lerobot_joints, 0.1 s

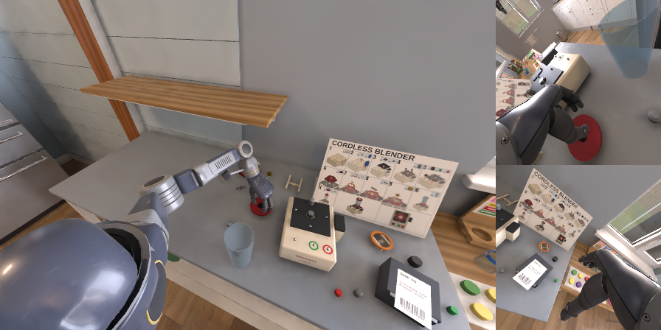R joints 86 83 -49 111 84 -96 19, 410 -375 338, -1 0 -100, 100 0 -1, 96, tips 15 -12 123, 21 106 124, 4 106 125, -13 107 122, -28 104 102. L joints 40 67 -76 55 101 -90 -94, 531 213 69, -1 -1 -100, 27 96 -1, 35, tips 15 -22 124, 24 -72 126, 6 -72 126, -10 -40 66, -21 -39 59. Torso joints 605. Base. Head 28 39. Camera 121 42 655, 67 37 -64, 48 -88 0
{"right_j1.pos": 86.0, "right_j2.pos": 82.9, "right_j3.pos": -48.7, "right_j4.pos": 110.5, "right_j5.pos": 83.8, "right_j6.pos": -96.5, "right_j7.pos": 18.8, "right_grip.pos": 100, "right_thumb_x.pos": 14.9, "right_thumb_y.pos": -12.0, "right_thumb_z.pos": 123.1, "right_index_x.pos": 21.1, "right_index_y.pos": 105.7, "right_index_z.pos": 124.2, "right_middle_x.pos": 3.9, "right_middle_y.pos": 106.3, "right_middle_z.pos": 125.3, "right_ring_x.pos": -12.6, "right_ring_y.pos": 106.7, "right_ring_z.pos": 121.6, "right_little_x.pos": -28.1, "right_little_y.pos": 104.4, "right_little_z.pos": 102.2, "left_j1.pos": 40.1, "left_j2.pos": 67.2, "left_j3.pos": -75.7, "left_j4.pos": 55.1, "left_j5.pos": 100.5, "left_j6.pos": -90.0, "left_j7.pos": -93.8, "left_grip.pos": 37, "left_thumb_x.pos": 15.1, "left_thumb_y.pos": -21.5, "left_thumb_z.pos": 124.4, "left_index_x.pos": 23.9, "left_index_y.pos": -71.7, "left_index_z.pos": 125.7, "left_middle_x.pos": 5.8, "left_middle_y.pos": -72.1, "left_middle_z.pos": 125.5, "left_ring_x.pos": -9.7, "left_ring_y.pos": -40.0, "left_ring_z.pos": 66.2, "left_little_x.pos": -21.0, "left_little_y.pos": -39.4, "left_little_z.pos": 59.4, "t1.pos": 604.7, "forward.pos": 0.0, "left.pos": 0.0, "turn_left.pos": 0.0, "pan.pos": 28.4, "tilt.pos": 39.5}

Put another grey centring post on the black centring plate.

{"right_j1.pos": 86.7, "right_j2.pos": 82.7, "right_j3.pos": -48.2, "right_j4.pos": 111.1, "right_j5.pos": 84.3, "right_j6.pos": -96.7, "right_j7.pos": 18.7, "right_grip.pos": 100, "right_thumb_x.pos": 14.9, "right_thumb_y.pos": -12.0, "right_thumb_z.pos": 123.1, "right_index_x.pos": 21.1, "right_index_y.pos": 105.6, "right_index_z.pos": 124.3, "right_middle_x.pos": 3.9, "right_middle_y.pos": 106.3, "right_middle_z.pos": 125.3, "right_ring_x.pos": -12.6, "right_ring_y.pos": 106.7, "right_ring_z.pos": 121.6, "right_little_x.pos": -28.1, "right_little_y.pos": 104.3, "right_little_z.pos": 102.2, "left_j1.pos": 40.9, "left_j2.pos": 67.0, "left_j3.pos": -75.9, "left_j4.pos": 56.6, "left_j5.pos": 100.4, "left_j6.pos": -89.9, "left_j7.pos": -93.2, "left_grip.pos": 37, "left_thumb_x.pos": 15.3, "left_thumb_y.pos": -21.4, "left_thumb_z.pos": 124.3, "left_index_x.pos": 24.2, "left_index_y.pos": -71.5, "left_index_z.pos": 125.6, "left_middle_x.pos": 5.8, "left_middle_y.pos": -72.2, "left_middle_z.pos": 125.5, "left_ring_x.pos": -9.7, "left_ring_y.pos": -40.1, "left_ring_z.pos": 65.7, "left_little_x.pos": -20.7, "left_little_y.pos": -39.4, "left_little_z.pos": 59.3, "t1.pos": 604.7, "forward.pos": 0.2, "left.pos": -0.1, "turn_left.pos": 0.0, "pan.pos": 28.3, "tilt.pos": 39.5}
